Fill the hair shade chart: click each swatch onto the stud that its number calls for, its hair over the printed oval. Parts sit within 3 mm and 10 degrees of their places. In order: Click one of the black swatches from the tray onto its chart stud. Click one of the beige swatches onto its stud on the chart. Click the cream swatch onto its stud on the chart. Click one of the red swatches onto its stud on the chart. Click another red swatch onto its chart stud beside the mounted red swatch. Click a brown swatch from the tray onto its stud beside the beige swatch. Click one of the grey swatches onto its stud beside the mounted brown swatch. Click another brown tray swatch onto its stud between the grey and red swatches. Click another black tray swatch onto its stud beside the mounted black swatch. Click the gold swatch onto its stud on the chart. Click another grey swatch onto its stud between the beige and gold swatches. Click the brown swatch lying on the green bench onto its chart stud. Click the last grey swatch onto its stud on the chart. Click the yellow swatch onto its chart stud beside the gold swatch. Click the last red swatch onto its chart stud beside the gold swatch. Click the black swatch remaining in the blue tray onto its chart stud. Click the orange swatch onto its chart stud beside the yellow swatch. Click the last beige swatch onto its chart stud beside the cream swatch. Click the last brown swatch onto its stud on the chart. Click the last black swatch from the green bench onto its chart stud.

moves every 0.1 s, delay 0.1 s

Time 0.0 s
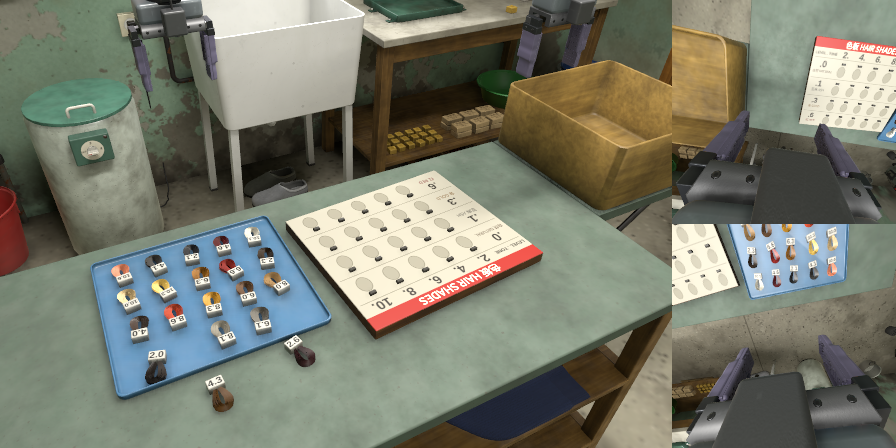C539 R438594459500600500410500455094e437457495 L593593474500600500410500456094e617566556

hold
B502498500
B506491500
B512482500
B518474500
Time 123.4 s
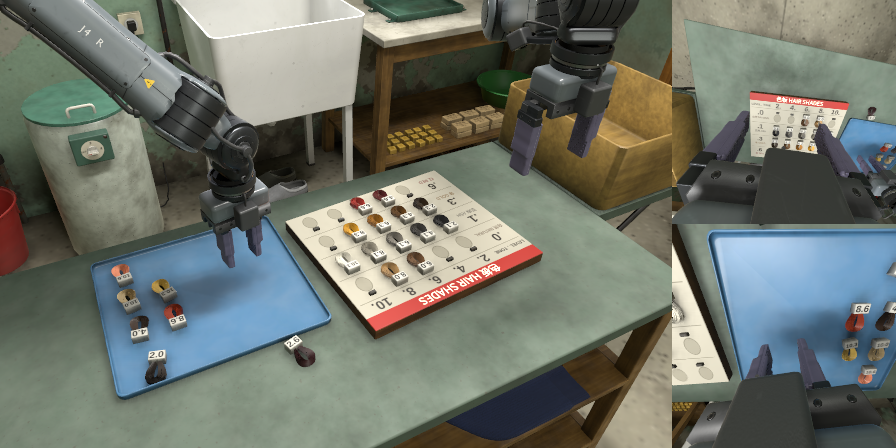C539 R461650415500600500420500440038e404528408 L574598408500600500410500456094e579575493

R453505486
R456507487500499500500
R464510490500498500500
R474512493
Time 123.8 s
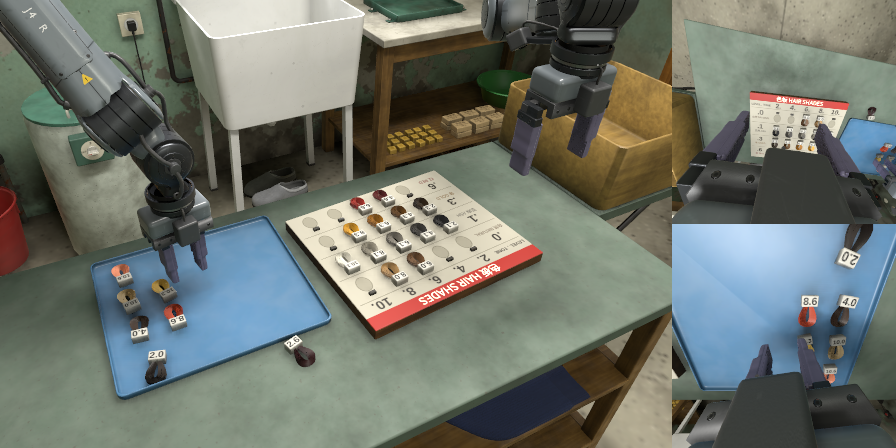C539 R440653408500600500422500438038e398519410 L574598408500600500410500456094e579575493

R487512497
R496510499
R500506500
hold
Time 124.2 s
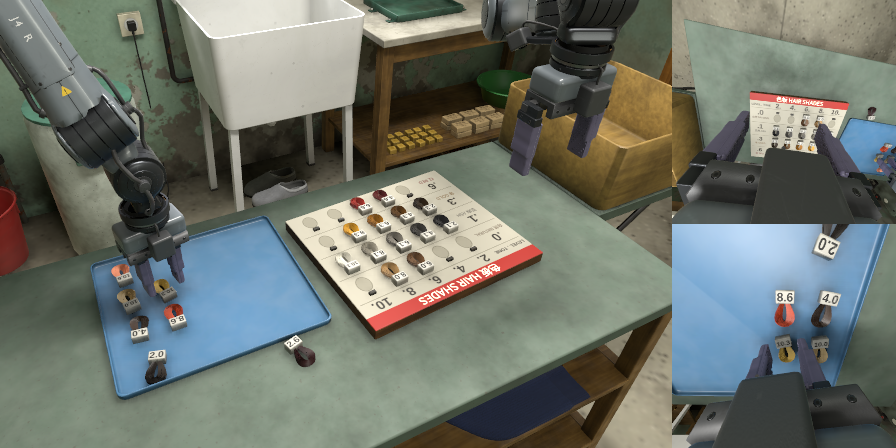C539 R433658406500600500422500437038e398520410 L574598408500600500410500456094e579575493

hold
R501506500500499500500
R501512501500498500500
R501513501
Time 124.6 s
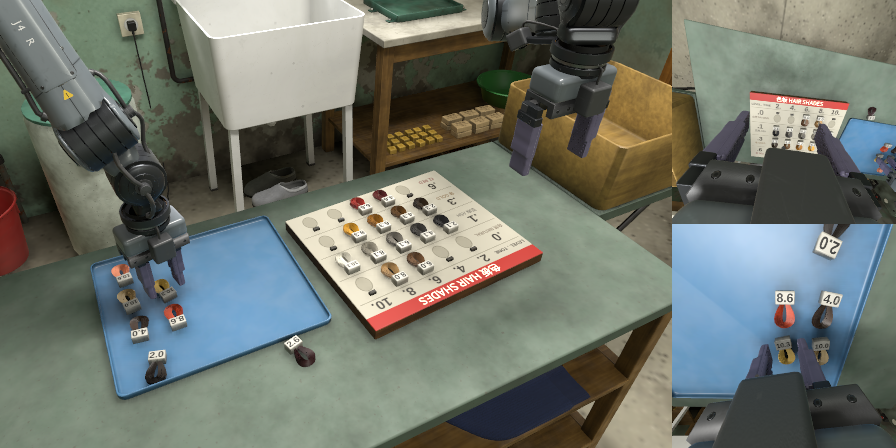C539 R433659406500600500423500436038e398522410 L574598408500600500410500456094e579575493

R500511500
R500506500
R500502500
hold
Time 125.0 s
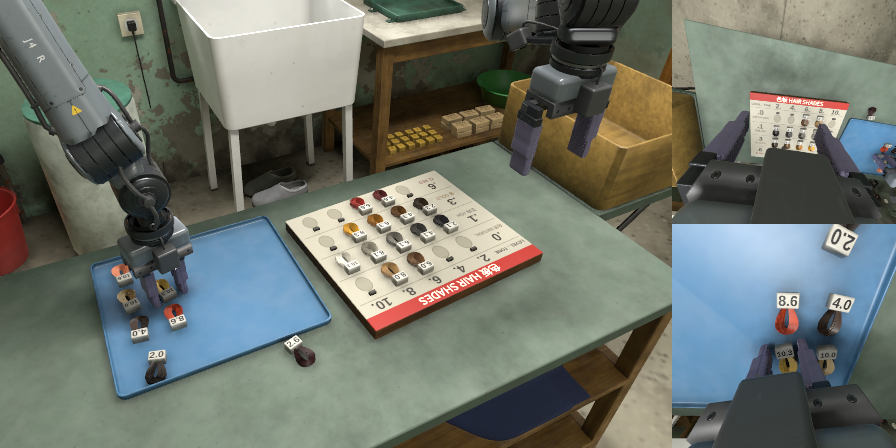C539 R433664407500600500424500436038e400526411 L574598408500600500410500456094e579575493

R500500500500500500462
hold
hold
hold
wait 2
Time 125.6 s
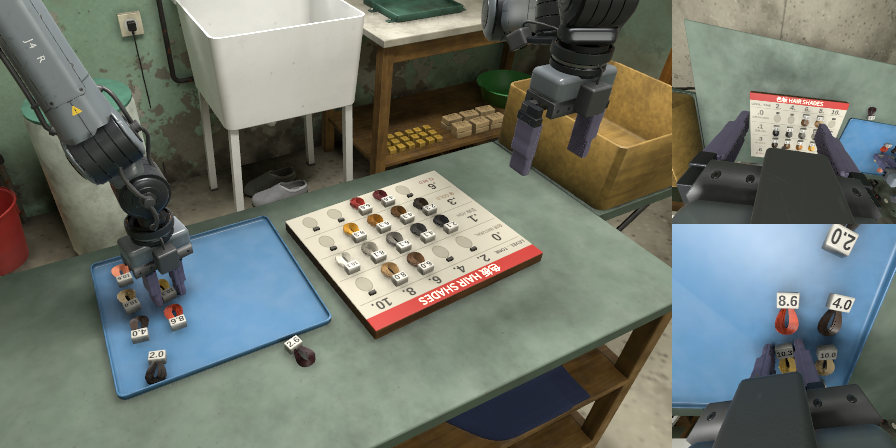C539 R433664407500600500424500436024e400526411 L574598408500600500410500456094e579575493

hold
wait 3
R500491500
R502482501
R509477503499501500500
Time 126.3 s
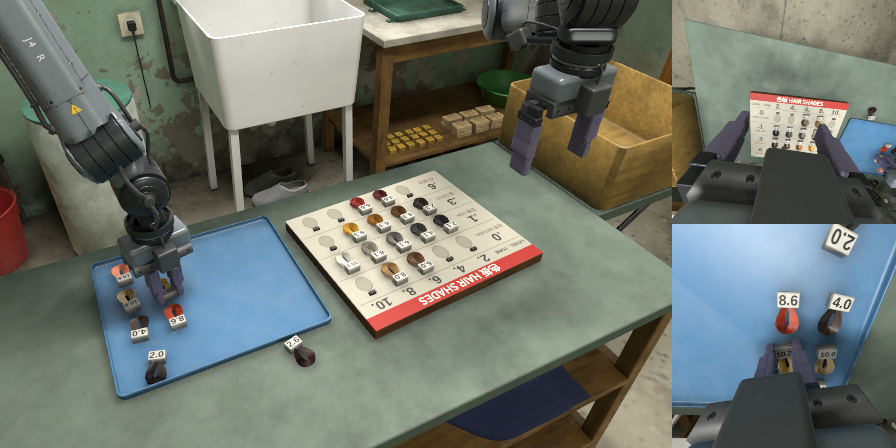C539 R433664407500600500424500436023e400524411 L574598408500600500410500456094e579575493

R520477507500502500500
R531480511500502500500e501496495
R539484513500503500500e505505495
R544489516500503500500e509514496
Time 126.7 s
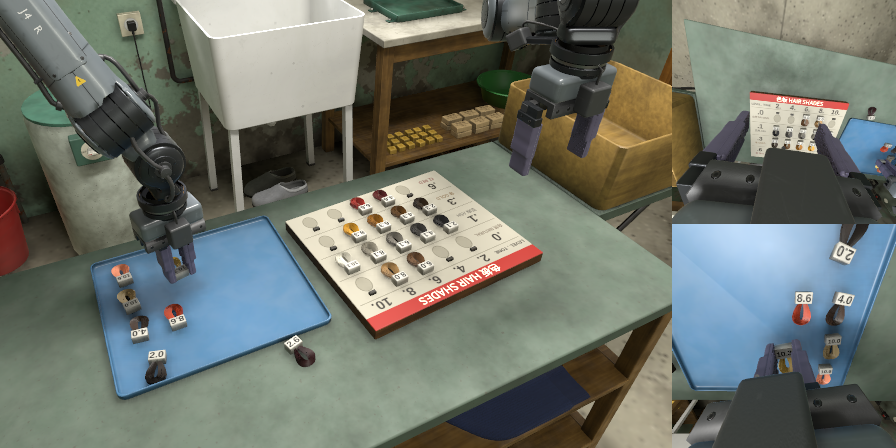C539 R439654409500600500422500437023e398519409 L574598408500600500410500456094e579575493

R545493517500503500500
R546495517500503500500
R546496516500503500500
R545498516500503500500
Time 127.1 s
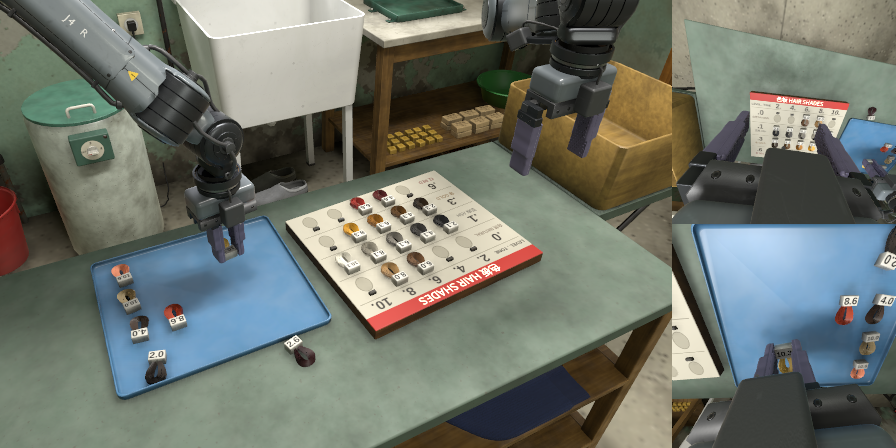C539 R458649416500600500419499441023e403528408 L574598408500600500410500456094e579575493

R545499516500503499500
R545500517501503500500e527531498
R544501517501503500500e532533499
R544503515500503500500e532532503
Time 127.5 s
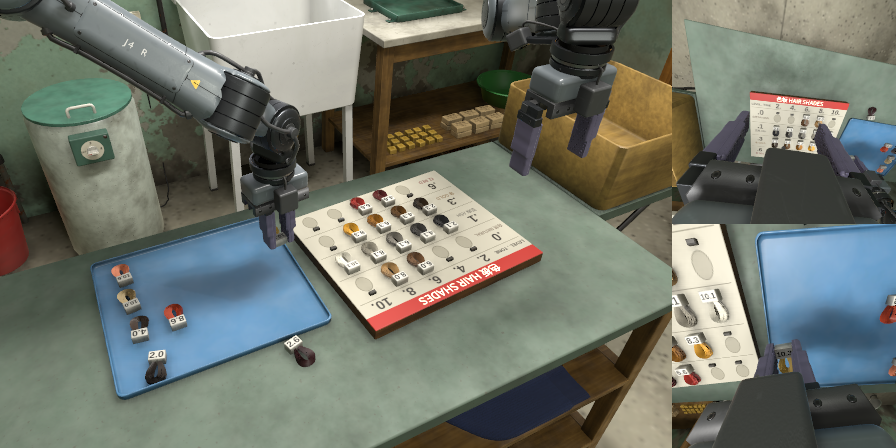C539 R481648424500600500417500445023e413541408 L574598408500600500410500456094e579575493

R540506515500503500500e532530506
R532509513500502500500
R523510508500501500500
R512511504500501500500
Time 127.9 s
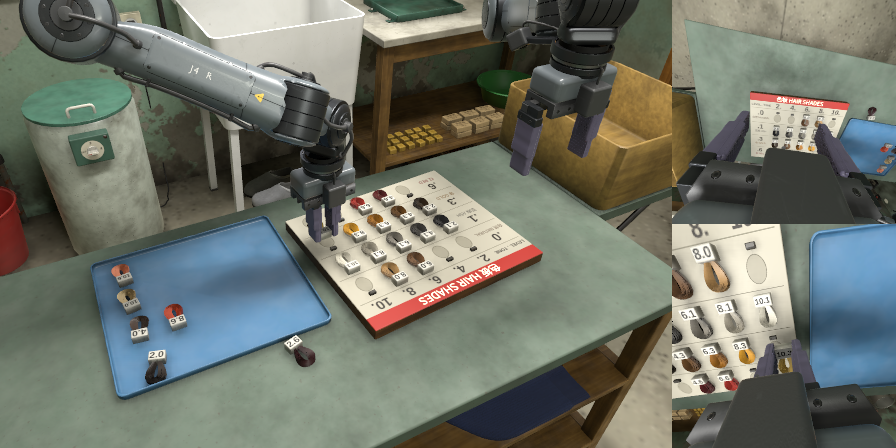C539 R498651431500600500414500448023e427554410 L575598408500600500410500456094e579575493

R504510501
R499506500
hold
hold
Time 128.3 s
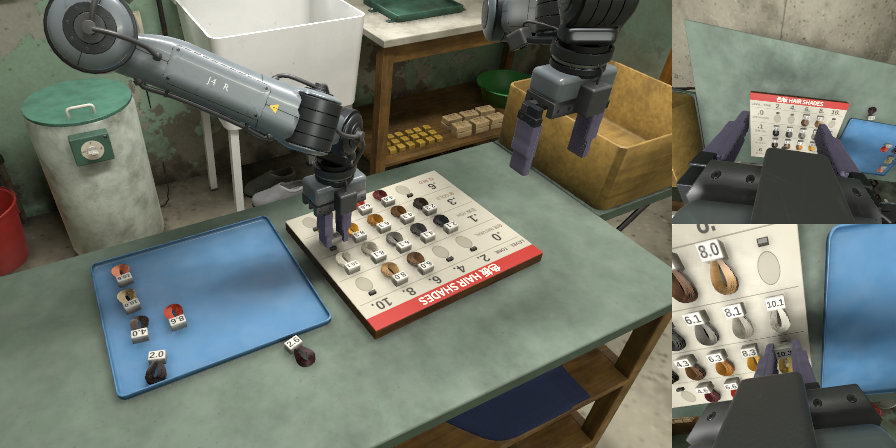C539 R501655432500600500414500449023e430557411 L574598408500600500410500456094e579575493

hold
R500504500
R500507500
R500508501
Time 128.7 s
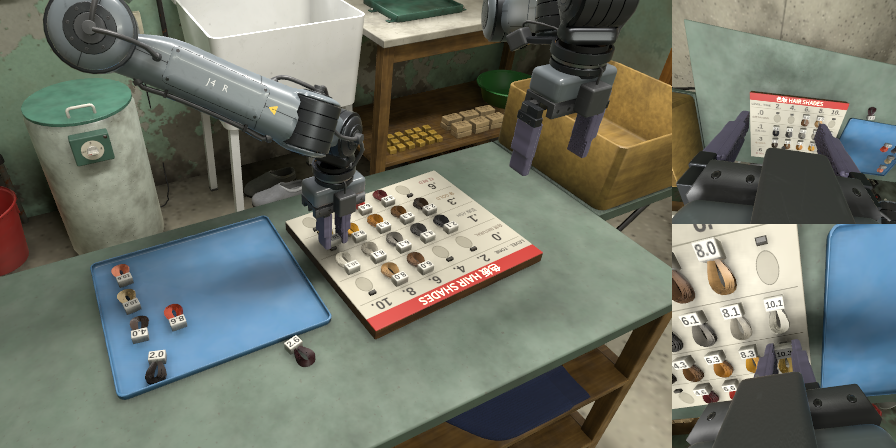C539 R501656432500600500414500449023e430557411 L574598408500600500410500456094e579575493

R500507500
R498508500
R497509500
R495510500
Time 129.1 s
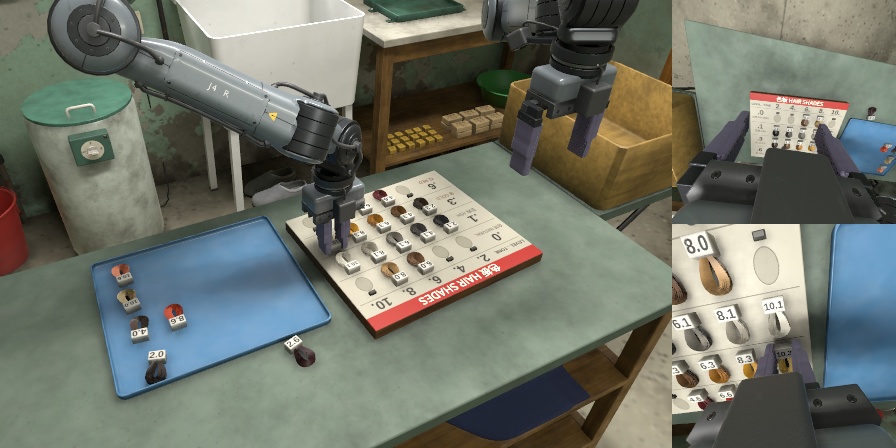C539 R501659432500600500414500449023e431557411 L574598408500600500410500456094e579575493

R494513501
R493514501
hold
R495510500
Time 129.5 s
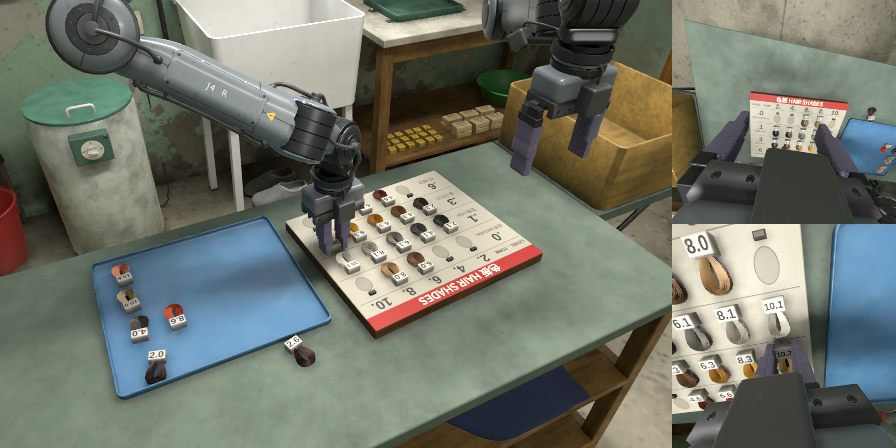C539 R501659432501600500414501449023e430557411 L575598408500600500410500456094e579575493

R498505500
R499502500
R501499500
Re503500497
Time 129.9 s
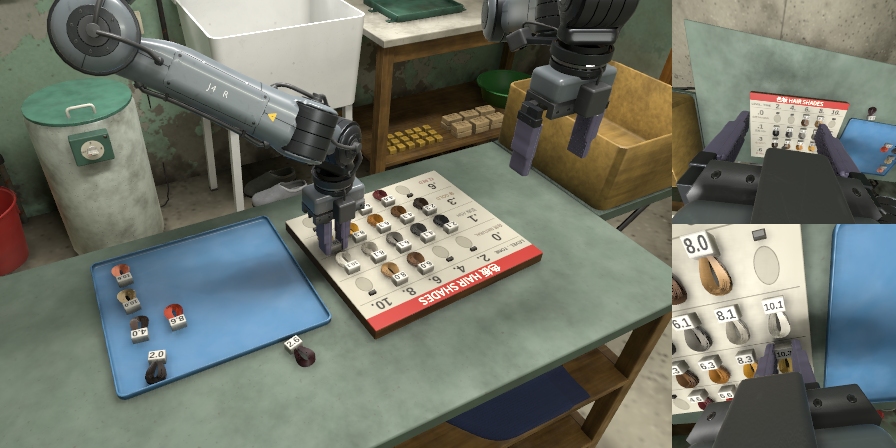C539 R501659432501600500414501449023e430557412 L574599408500600500410500456094e579575493

hold
hold
hold
R501499500500500501515
hold
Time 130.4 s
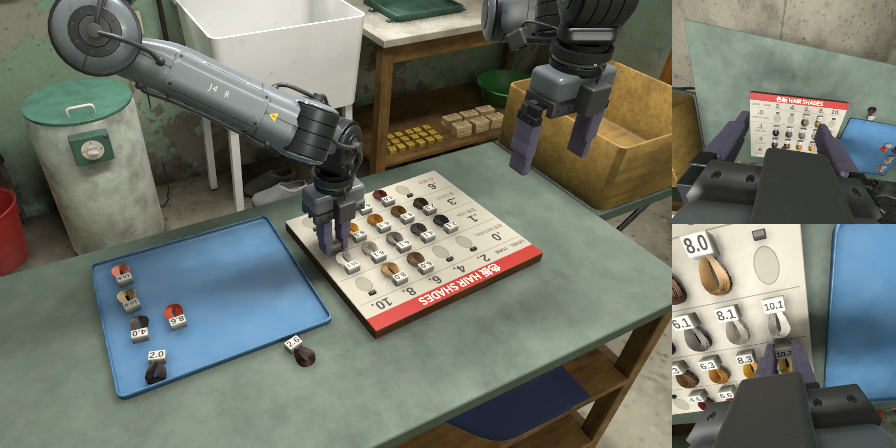C539 R501659432500600500414501449023e431557411 L574598408500600500410500456094e579575492

hold
hold
hold
R499500500
